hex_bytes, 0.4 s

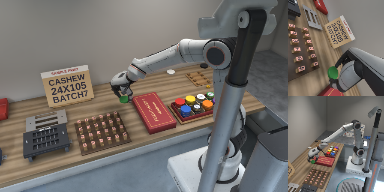R -103 821 1058, 14 97 22, -81 -1 58, 31, tips 21 31 177, 21 104 178, 9 62 97, -14 58 87, -31 57 79. Camera 914, 0 61 79, 100 -1 0

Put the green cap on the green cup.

4DA4958A77FD7F77AAE19800800800800800800800800800800800800800800800
